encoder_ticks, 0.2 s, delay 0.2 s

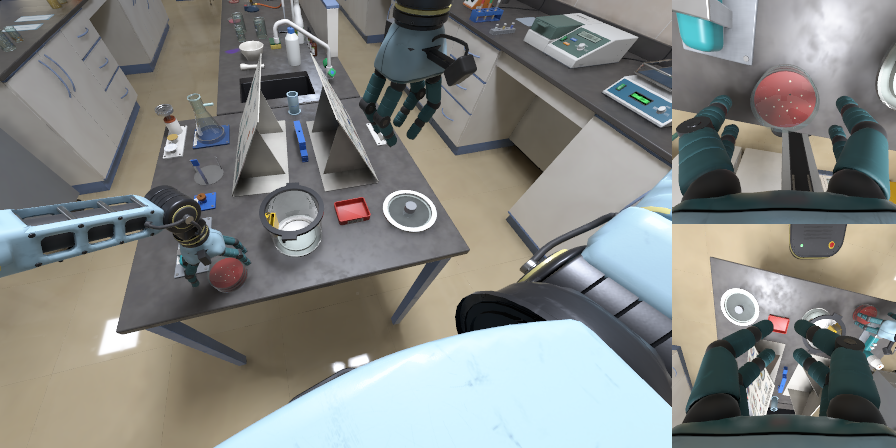R joints -9 132 28 113 -46 87 125, 387 -272 1311, 0 0 -100, 0 100 0, 21, tips 19 -18 131, 19 19 131, -19 19 131, -19 -19 131. L joints 98 19 -128 85 -77 56 -31, 493 96 977, 0 0 -100, 0 -100 0, 108, tips 19 62 131, 19 -62 131, -19 -62 131, -19 62 131. Torso joints 853. Base. Camera 119 -34 1542, 52 -26 -82, -45 -89 0
1951,3549,2369,3328,1525,3037,3475,21,19,-18,131,19,19,131,-19,19,131,-19,-19,131,3165,2264,596,3013,1170,2691,1700,108,19,62,131,19,-62,131,-19,-62,131,-19,62,131,853,0,0,2048

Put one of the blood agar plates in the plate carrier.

1949,3549,2372,3327,1524,3038,3476,21,19,-19,131,19,19,131,-19,19,131,-19,-19,131,3092,2247,603,2958,1130,2669,1696,108,19,63,131,19,-62,131,-19,-62,131,-19,62,131,852,0,0,2048
